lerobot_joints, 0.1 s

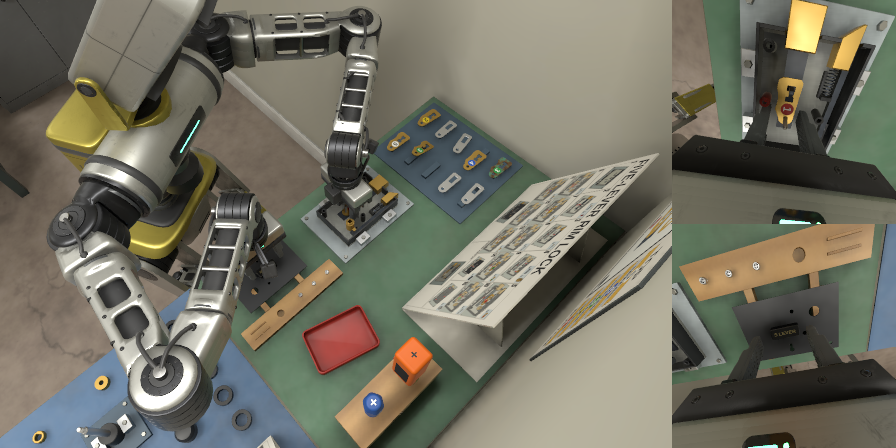R joints 99 37 -104 142 -92 79 -46, 249 -106 51, 0 0 -100, -49 -87 0, 61. L joints 82 32 -92 114 83 -88 139, 366 81 20, -2 1 -100, 83 -55 -2, 36. Torso joints 382. Base. Camera 551 -396 896, -20 43 -88, 95 31 -6
{"right_j1.pos": 99.1, "right_j2.pos": 36.9, "right_j3.pos": -104.1, "right_j4.pos": 141.6, "right_j5.pos": -92.4, "right_j6.pos": 79.0, "right_j7.pos": -46.5, "right_grip.pos": 55, "left_j1.pos": 82.3, "left_j2.pos": 31.5, "left_j3.pos": -91.7, "left_j4.pos": 113.7, "left_j5.pos": 82.6, "left_j6.pos": -88.2, "left_j7.pos": 138.8, "left_grip.pos": 33, "t1.pos": 382.3, "forward.pos": 0.0, "left.pos": 0.0, "turn_left.pos": 0.0}

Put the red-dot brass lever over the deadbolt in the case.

{"right_j1.pos": 99.1, "right_j2.pos": 36.9, "right_j3.pos": -104.1, "right_j4.pos": 141.6, "right_j5.pos": -92.4, "right_j6.pos": 79.0, "right_j7.pos": -46.5, "right_grip.pos": 55, "left_j1.pos": 82.3, "left_j2.pos": 31.5, "left_j3.pos": -91.7, "left_j4.pos": 113.7, "left_j5.pos": 82.5, "left_j6.pos": -88.2, "left_j7.pos": 138.8, "left_grip.pos": 37, "t1.pos": 382.2, "forward.pos": 0.0, "left.pos": 0.0, "turn_left.pos": 0.0}
